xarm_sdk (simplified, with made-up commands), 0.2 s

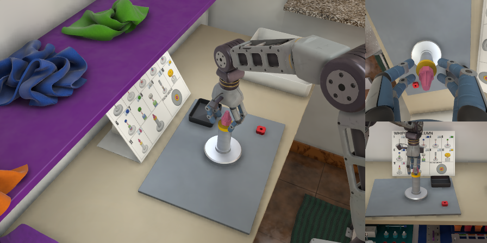R 694 -393 1021, 0 1 -100, 91 -42 -1, 47, tips 19 -31 147, 18 32 147, -18 32 147, -18 -32 146. Base. Camera 669 422 1821, 14 -69 -71, -98 -19 -1
arm.set_servo_cartesian([694.4, -393.5, 1020.6, -179.6, -0.5, 65.2])
arm.set_gripper_position(318)
arm.move_thumb(18.9, -31.5, 146.5)
arm.move_index(18.4, 31.7, 146.6)
arm.move_middle(-18.4, 31.9, 146.7)
arm.move_ring(-18.4, -31.9, 146.4)
base.move(0.0, 0.0, 0.0)

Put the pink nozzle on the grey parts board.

arm.set_servo_cartesian([699.8, -395.6, 1020.7, -179.7, 0.0, 37.0])
arm.set_gripper_position(321)
arm.move_thumb(18.9, -31.7, 146.6)
arm.move_index(18.4, 32.3, 146.8)
arm.move_middle(-18.4, 32.3, 146.7)
arm.move_ring(-18.4, -31.7, 146.7)
base.move(0.0, 0.1, 0.0)
